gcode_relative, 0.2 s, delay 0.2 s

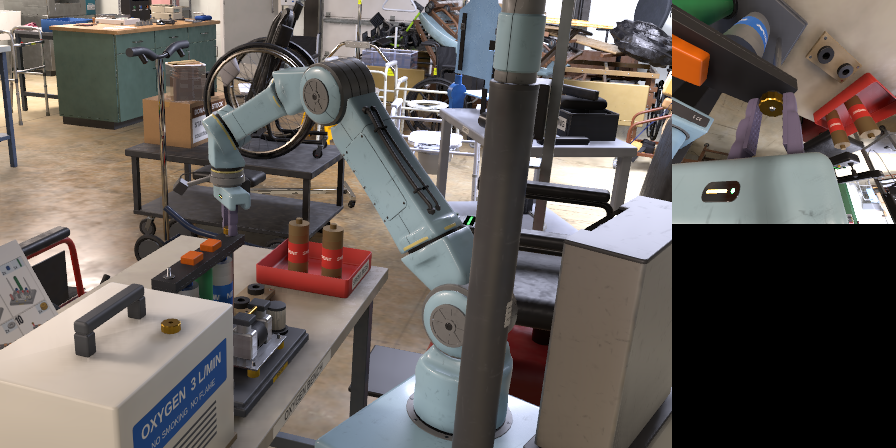R 636 -33 242, -1 0 -100, 92 -40 -1, 25. Base. Camera -420 925 735, 59 -74 -32, -77 -64 4

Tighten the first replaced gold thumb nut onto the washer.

G91 G1 X-4.0 Y-2.0 Z-0.1 A-0.4 B0.0 C-21.5 S20.4
